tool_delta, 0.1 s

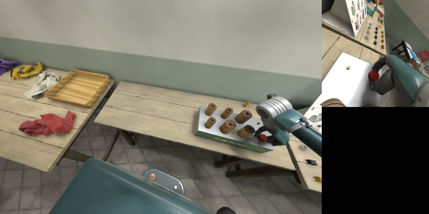R 504 522 179, 0 100 0, 87 0 -50, 40, tips 11 20 124, 24 74 125, 7 76 125, -10 42 57, -22 41 52. Base. Camera 619, 0 82 57, 100 0 0

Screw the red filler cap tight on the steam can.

R500500500500500496502t503499500i500502501m499499500r501498504l501498504 B500500500
